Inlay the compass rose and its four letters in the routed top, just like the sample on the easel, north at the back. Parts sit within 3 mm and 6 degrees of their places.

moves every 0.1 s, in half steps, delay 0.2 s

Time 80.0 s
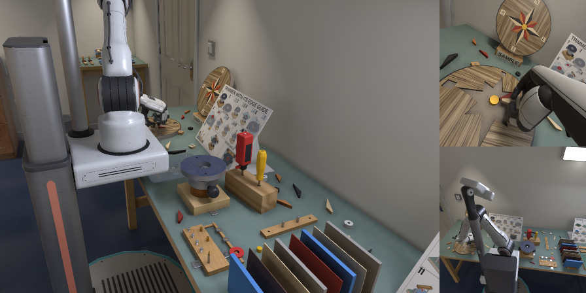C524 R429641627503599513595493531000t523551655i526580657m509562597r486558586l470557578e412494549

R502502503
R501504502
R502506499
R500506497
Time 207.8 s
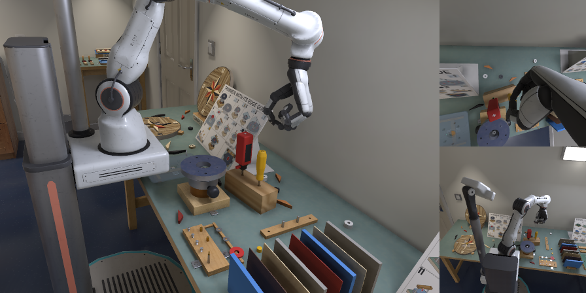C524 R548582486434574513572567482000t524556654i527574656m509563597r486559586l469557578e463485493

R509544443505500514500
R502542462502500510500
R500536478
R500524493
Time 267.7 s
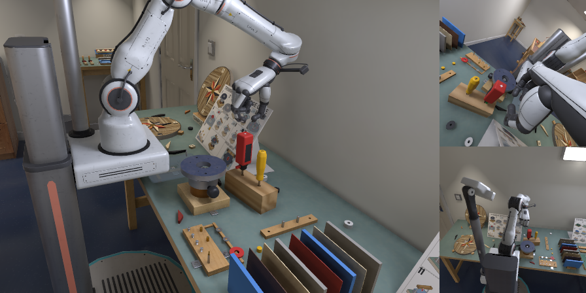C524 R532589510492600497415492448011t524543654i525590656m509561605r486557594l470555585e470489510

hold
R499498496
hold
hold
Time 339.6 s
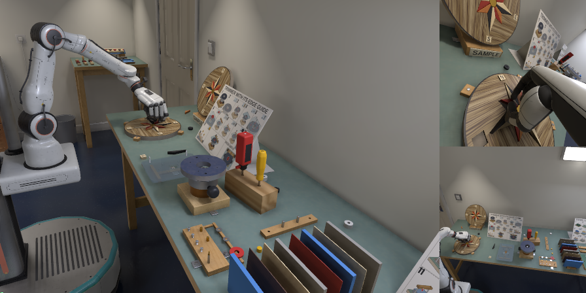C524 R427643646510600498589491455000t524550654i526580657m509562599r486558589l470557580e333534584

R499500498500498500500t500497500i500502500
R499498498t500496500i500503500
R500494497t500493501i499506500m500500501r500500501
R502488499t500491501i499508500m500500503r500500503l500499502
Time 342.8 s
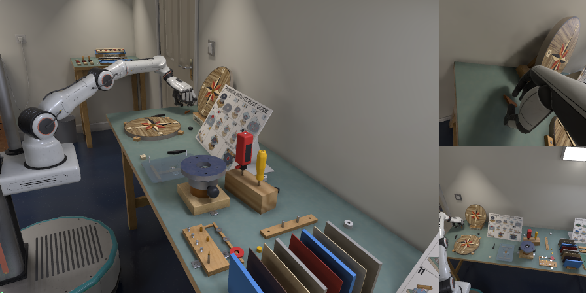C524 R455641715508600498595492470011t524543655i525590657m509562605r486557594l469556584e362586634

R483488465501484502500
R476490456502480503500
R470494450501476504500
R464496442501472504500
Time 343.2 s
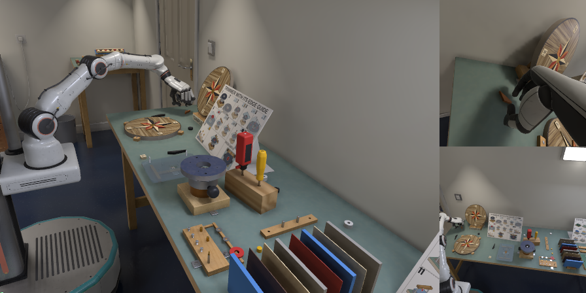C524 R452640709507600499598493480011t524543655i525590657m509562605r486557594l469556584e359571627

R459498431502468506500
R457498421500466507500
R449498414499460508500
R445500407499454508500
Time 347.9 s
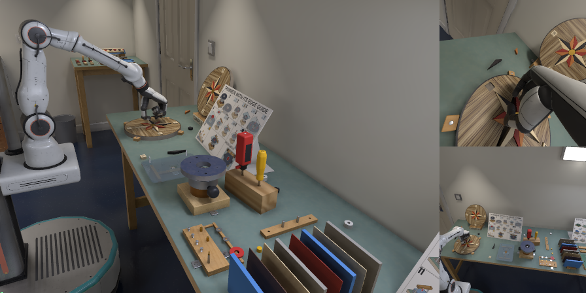C524 R420641650494600495572508568011t524544655i525590657m509562605r486557594l469556584e328531572

R534498562504528495500
R536498565504532495500
R540498575503538493500
R546498583503540490500
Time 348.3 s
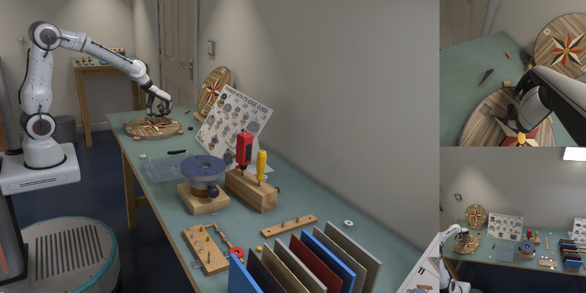C524 R427640662495600498584506553011t524544655i525590657m509562605r486557594l469556584e334533579

R551498594503544490500
R553498600502548489500
R551498594500546490500
R546498583500540490500
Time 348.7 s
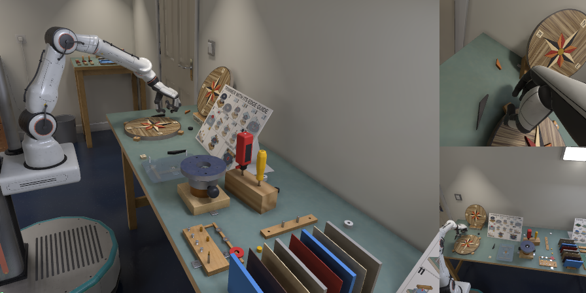C524 R437640681498600501597502525011t524544655i525590657m509562605r486557594l469556584e344539594

R540498575501536492500
R534500566500530493500
R531500559498526494500
R528500551498524494500
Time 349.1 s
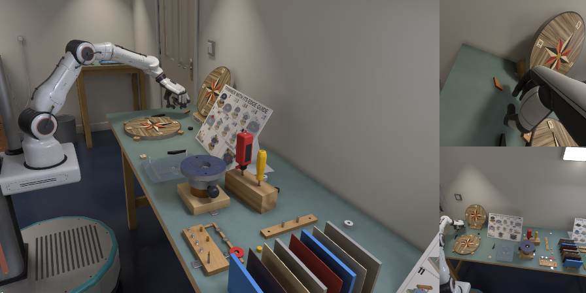C524 R447640700504600500600497494011t524544655i525590657m509562605r486557594l469556584e353554614

R523504543501520494500
R516506530500514497500
R512508521500510497500
R506508513500506497500
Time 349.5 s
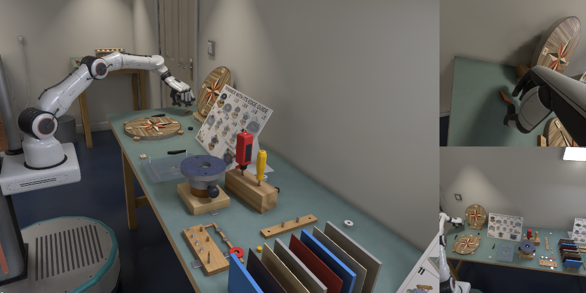C524 R453641711507600499597493476011t524544655i525590657m509562605r486557594l469556584e359573628

R502508506500504500500
R500504500500502500500
R500502497
hold
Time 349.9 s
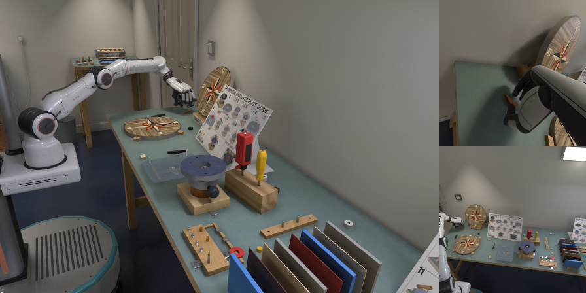C524 R455643715508600498595492470011t524544655i525590657m509562605r486557594l469556584e362585633

hold
R510504486
R518512477
R515516480
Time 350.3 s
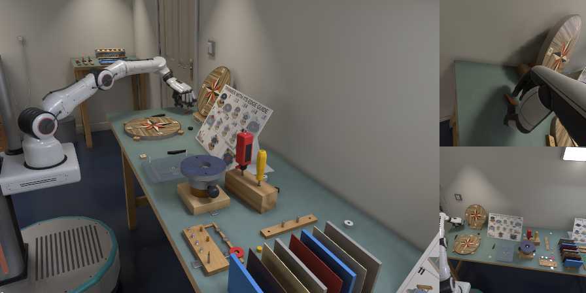C524 R455643715508600498595492470011t524544655i525590657m509562605r486557594l469556584e362585634

R504516492
R499512498500498500500
R499508498
R499502496
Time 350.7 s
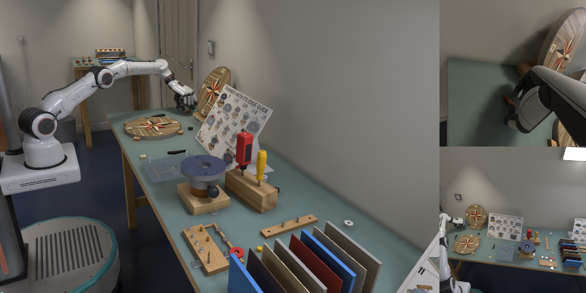C524 R458647712508600498595492470011t524544655i525590657m509562605r486557594l469556584e363583632

hold
hold
hold
Rt500502500i500497500
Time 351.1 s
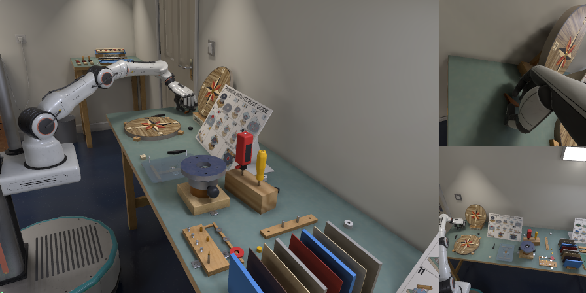C524 R458648712508600498595492470011t524544655i525590657m509562605r486557594l469556584e363583632

Rt500504500i500495500
Rt500504500
Rt500504500i501495500
Ri501495500
Rt500503500i501495500
Rt500503500i500495500
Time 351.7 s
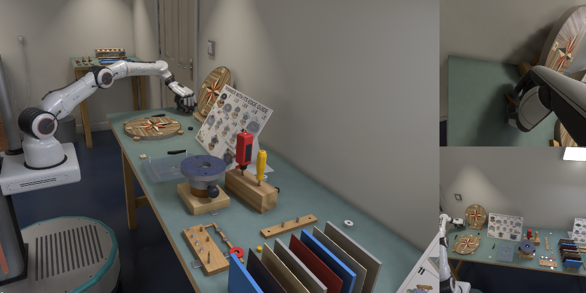C524 R458648712508600498595492470005t524548655i525585657m509562605r486557594l469556584e363583632

Rt500504500i500495500
Rt500500499i500498499
Rm500500497r499500497l501500498
Rm500500496r499500496l501500497
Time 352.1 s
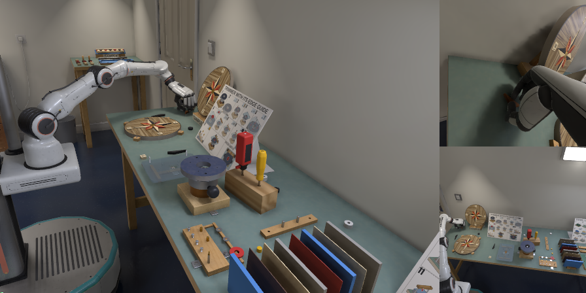C524 R458648712508600498595492470000t524550656i526581658m509562605r486557594l469556584e363583632

Rt500503499i500497499m500500496r500500496
Ri500498499m500500497l500500498
hold
hold
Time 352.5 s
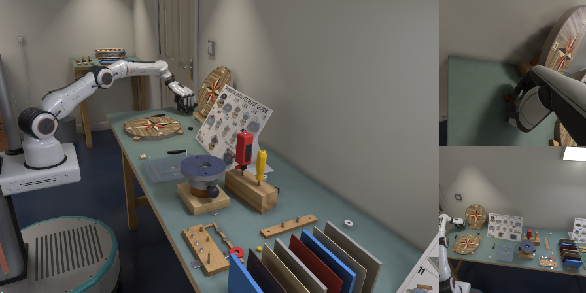C524 R458648712508600498595492470000t524549655i526580657m509562601r486557590l470556581e363583632

R499492498
R498482497
R496468491
R492460481m500500499r500501499l501501499
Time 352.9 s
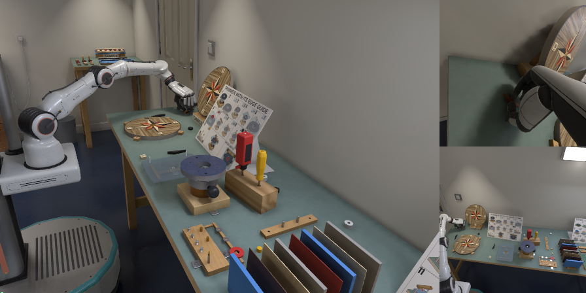C524 R458647712508600498595492471000t524550655i526580657m509562600r486557589l469556580e363583632

R483460468
R475468457500498500500
R467476443500496500500
R462484432500496500500
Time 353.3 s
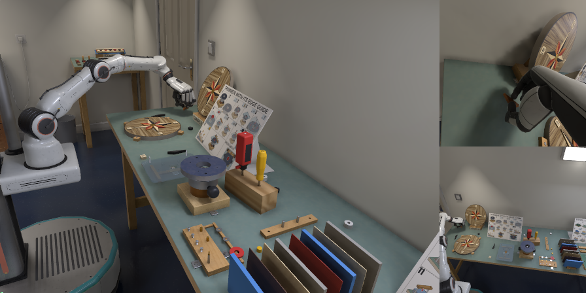C524 R456640707508600498595492471000t524550655i526580657m509562599r486558588l470557580e361575628

R455490419500496500500
R447494407498496501500
R444498403498496501500
R442500396498496501500
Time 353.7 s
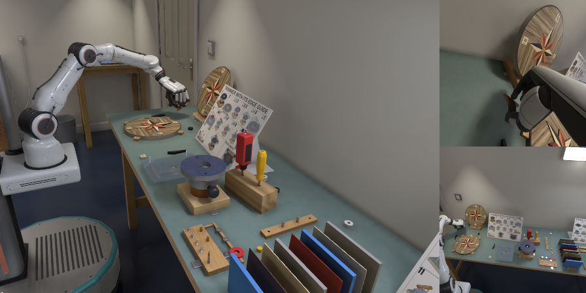C524 R447637692509600499596491474000t524550655i526580657m509562599r486558588l470557580e353555615

R442500396498494501500
R442500399
R446500409497496502500
R453500418497496502500
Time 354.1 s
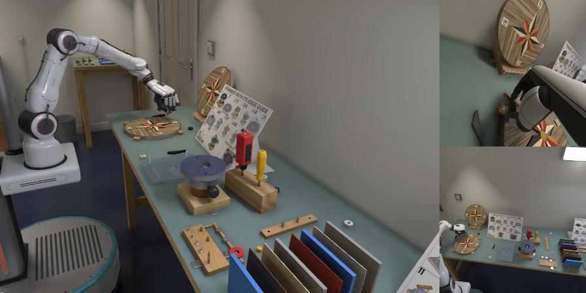C524 R435637671510600500597491478000t524550655i526580657m509562599r486558588l470557580e341540597

R463502433
R470506447498498501500
R482512464
R490512478
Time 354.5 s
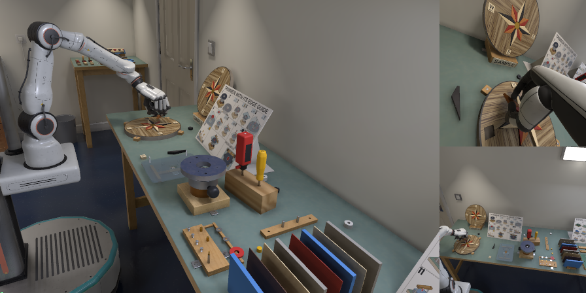C524 R426638655510600500598491481000t524550655i526580657m509562599r486558588l470557580e331533583

R495510489
R498504497498500501500
R499500498
hold
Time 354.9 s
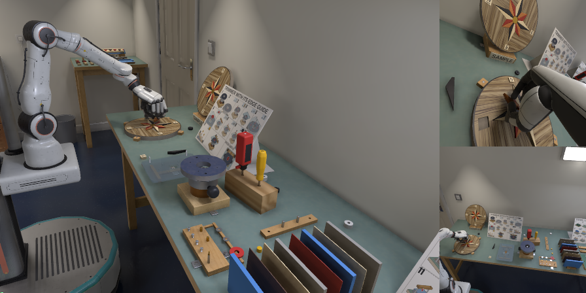C524 R424640651509600499598491481000t524550655i526580657m509562599r486558588l470557580e329532579

hold
R500500500501500502500
R502504499502498503500
R502506499
R500506497501500502500
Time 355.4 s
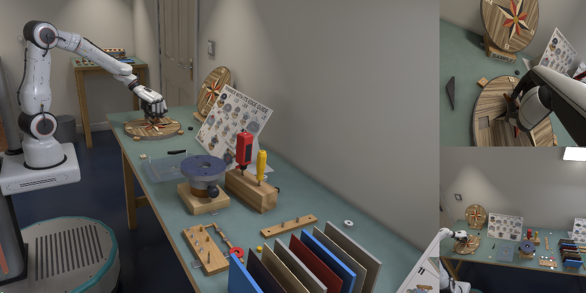C524 R423640651509600499598491481000t524550655i526580657m509562599r486558588l470557580e329532580

R499506496
R499502491
R498500490
R499498488
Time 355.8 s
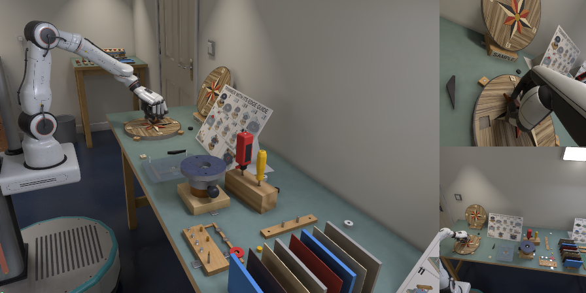C524 R424642651507600500598493482000t524550655i526580657m509562599r486558588l470557580e330532580

R499498488
R498498490
R499498491
R500498493
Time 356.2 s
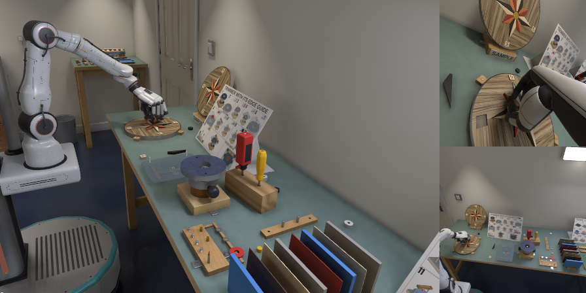C524 R424642649507600500598493482000t524550655i526580657m509562599r486558588l470557580e329532579

R499500496
R498504497
R499506498
hold
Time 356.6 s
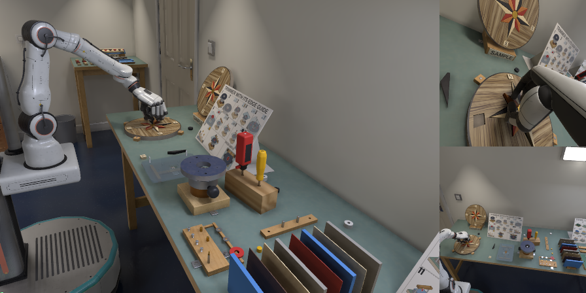C524 R423642648507600500598493482000t524550655i526580657m509562599r486558588l470557580e329532578

R500500500
hold
hold
Rt500502499
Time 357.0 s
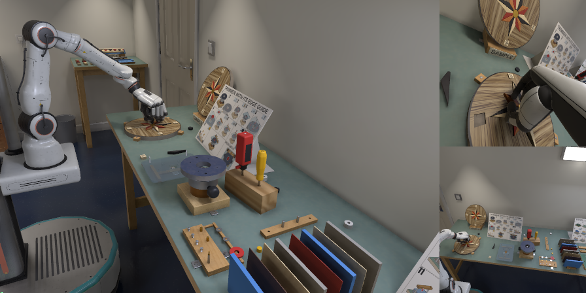C524 R423643648507600500598493482000t524550655i526580657m509562599r486558588l470557580e329532578

Rt500501500i500499500
Rt500499500i500501500
Rt500498500i500502500
Rt500497500i500503500
Rt500493500i499508500m500500503r500499502l500499502
R499494498t500495500i499508500r500500503
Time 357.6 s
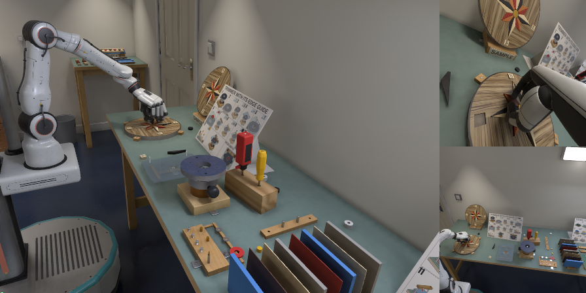C524 R423643648507600500598493482001t524549655i526581657m509562599r486558588l470557580e329532578

R499488498m500500503r500500503l500499503
R499482506500502500500m500500503r500500503l500500503
R499480516500508500500m500500503
R498486536500516500500
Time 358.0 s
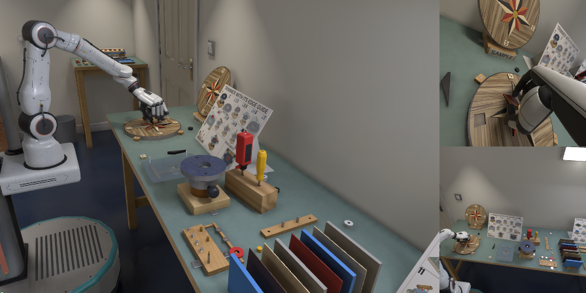C524 R423642648507600500598493482012t524543655i525590657m509562602r486558591l470556582e329532578

R499494554500524500500
R499500572500530500500
R499500582499536498500r499500501l501499501
R497500590497540500500
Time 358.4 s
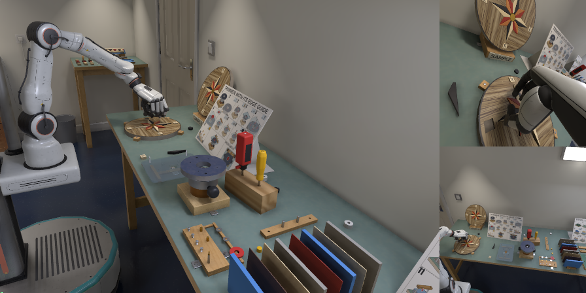C524 R423639655507600499595493470012t524543655i525590657m509562605r486557593l469556584e332533584

R499500596498542501500
R498500592500540500500
R499500582500536500500
R497502568500530500500
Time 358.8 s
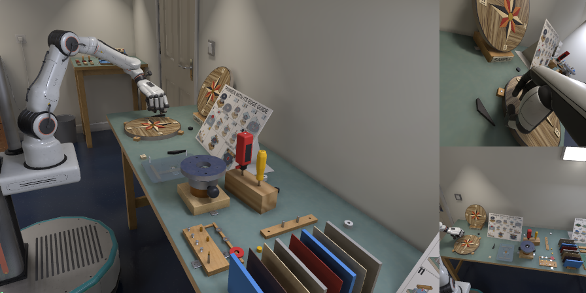C524 R422639675507600496582492444012t524543655i525590657m509562605r486557594l470555585e341544606

R499506554500524500500
R500510542501518502500
R500512532503514500500
R501512519502508499500
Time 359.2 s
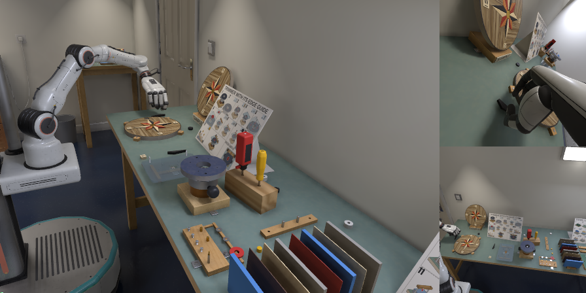C524 R422640690506600494567491426012t524543655i525590657m509562605r486557594l470555585e347560624

R501510509
hold
R499500498501500502500
hold
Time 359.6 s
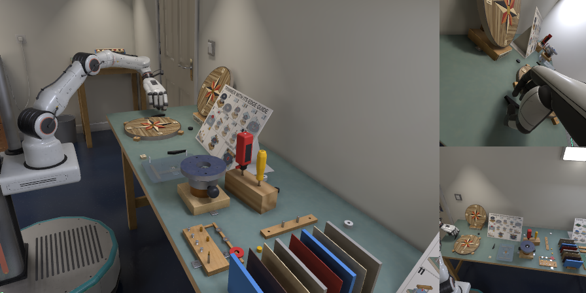C524 R421643695505600493561492421012t524543655i525590657m509562605r486557594l470555585e349568630

R500498497
R501498494
R501504484
R502510472
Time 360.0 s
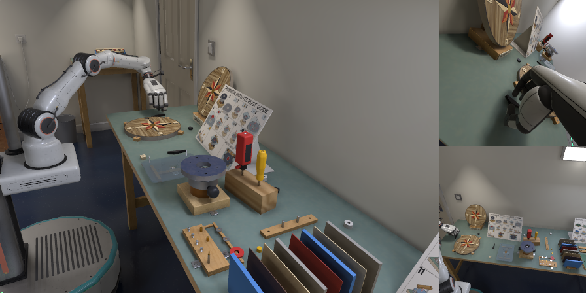C524 R421643696505600494561492421012t524543655i525590657m509562605r486557594l470555585e350568630

R502512474
R501514487
R499514496499500498500
R499510498
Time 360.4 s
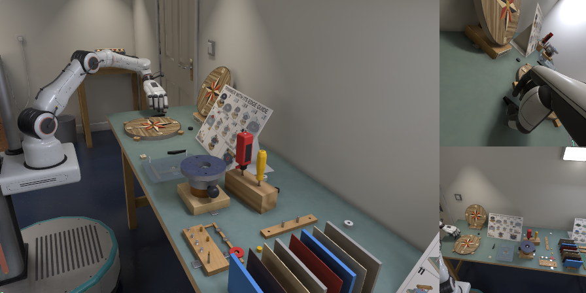C524 R422646692505600494561493421012t524543655i525590657m509562605r486557594l470555585e349565627

hold
hold
hold
Rt500505500i500494500
